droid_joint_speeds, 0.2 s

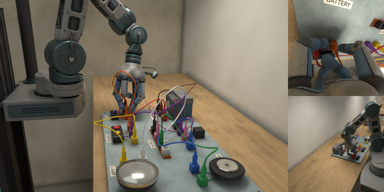R joints 64 -89 7 136 23 53 130, 336 -158 915, -19 -35 -92, -50 -77 39, 0, tips 0 -37 157, 18 0 158, 0 -23 109, -16 0 158. Torso joints 591. Base. Camera 250 -1026 1247, 16 93 -32, 99 -17 1

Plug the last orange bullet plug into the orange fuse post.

[0.00, 0.01, 0.02, -0.01, 0.00, -0.01, 0.00, 0.94, 0.000, -0.041, 0.000, 0.028, 0.000, -0.001, 0.000, 0.000, 0.000, -0.030, 0.000, -0.002, 0.002, 0.000, 0.000, 0.00]
